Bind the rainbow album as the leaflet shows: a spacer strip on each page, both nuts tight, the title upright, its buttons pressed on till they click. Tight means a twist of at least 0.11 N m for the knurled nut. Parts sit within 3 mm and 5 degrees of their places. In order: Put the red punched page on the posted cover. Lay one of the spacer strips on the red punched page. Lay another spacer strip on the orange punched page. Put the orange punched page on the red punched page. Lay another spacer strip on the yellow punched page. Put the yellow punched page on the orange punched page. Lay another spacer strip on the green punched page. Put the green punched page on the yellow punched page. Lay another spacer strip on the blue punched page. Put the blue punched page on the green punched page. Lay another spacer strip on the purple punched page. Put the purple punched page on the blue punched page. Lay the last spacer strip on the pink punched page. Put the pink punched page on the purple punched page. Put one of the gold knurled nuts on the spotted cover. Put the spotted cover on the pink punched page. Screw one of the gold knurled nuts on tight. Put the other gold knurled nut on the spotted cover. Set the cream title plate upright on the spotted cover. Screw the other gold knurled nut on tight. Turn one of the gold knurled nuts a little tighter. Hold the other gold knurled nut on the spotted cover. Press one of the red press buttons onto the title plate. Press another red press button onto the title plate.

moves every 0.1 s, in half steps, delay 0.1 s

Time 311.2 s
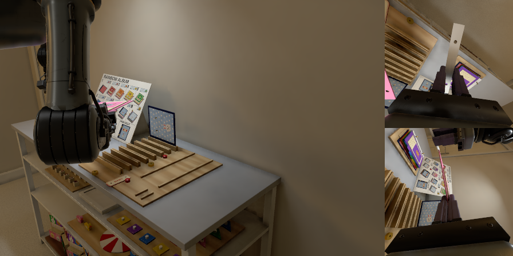C520 R421574510483503599489401501005e448545371 L372588540505599510406501534019e302495539

B504516491
B506525486
B508533482
B509539479
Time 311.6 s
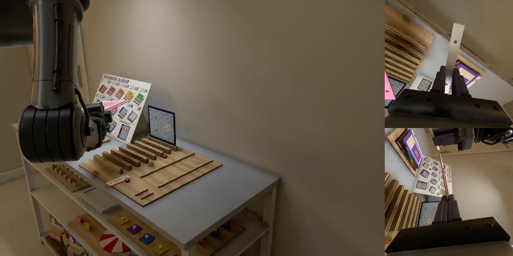C520 R416574513486503599489401502005e441545373 L369588545505599510407501537019e299495545

B511546475
B513551472
B515556470
R500500502 B516560467
